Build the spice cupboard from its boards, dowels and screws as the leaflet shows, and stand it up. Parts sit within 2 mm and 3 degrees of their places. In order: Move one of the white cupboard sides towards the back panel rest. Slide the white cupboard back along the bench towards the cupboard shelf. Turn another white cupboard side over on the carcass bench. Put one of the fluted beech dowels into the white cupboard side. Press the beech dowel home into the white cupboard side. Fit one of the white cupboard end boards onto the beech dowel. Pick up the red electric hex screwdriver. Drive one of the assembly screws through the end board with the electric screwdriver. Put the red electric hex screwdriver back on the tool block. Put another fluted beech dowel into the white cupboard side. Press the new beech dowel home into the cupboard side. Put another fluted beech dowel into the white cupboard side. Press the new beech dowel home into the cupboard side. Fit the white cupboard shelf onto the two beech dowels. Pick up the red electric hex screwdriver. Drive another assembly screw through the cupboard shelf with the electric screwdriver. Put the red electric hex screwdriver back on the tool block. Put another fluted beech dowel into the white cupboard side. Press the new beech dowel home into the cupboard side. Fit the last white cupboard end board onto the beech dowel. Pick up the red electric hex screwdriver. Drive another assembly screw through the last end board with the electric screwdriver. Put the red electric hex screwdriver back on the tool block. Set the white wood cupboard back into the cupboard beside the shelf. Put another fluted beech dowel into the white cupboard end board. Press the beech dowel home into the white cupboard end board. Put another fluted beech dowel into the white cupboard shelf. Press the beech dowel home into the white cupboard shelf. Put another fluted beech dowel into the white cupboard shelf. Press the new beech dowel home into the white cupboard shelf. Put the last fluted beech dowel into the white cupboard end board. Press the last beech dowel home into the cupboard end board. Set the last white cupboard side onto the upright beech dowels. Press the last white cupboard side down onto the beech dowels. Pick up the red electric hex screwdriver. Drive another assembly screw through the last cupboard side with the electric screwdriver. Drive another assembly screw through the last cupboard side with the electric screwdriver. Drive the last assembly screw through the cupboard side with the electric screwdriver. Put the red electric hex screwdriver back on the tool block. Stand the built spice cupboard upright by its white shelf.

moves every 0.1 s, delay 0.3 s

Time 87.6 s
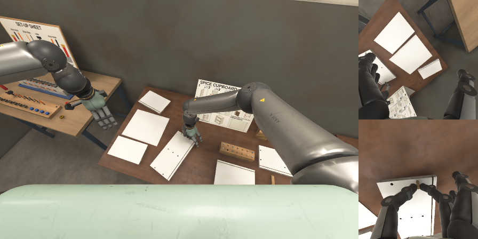C558 R519703347506600496581493442003t500489645i523578645m500510646r477578645e561578323 L414624348492597524456475586126t500592634i523410637m500410636r477410636e368537282 E500557

Rt500503499m500495498
Rt500499500m500499500
Rm500501500
Rt500499500
Rt500499500m500501500
Rt500499500i500502499m500501500r500502499
Rt500495500m500504500
hold
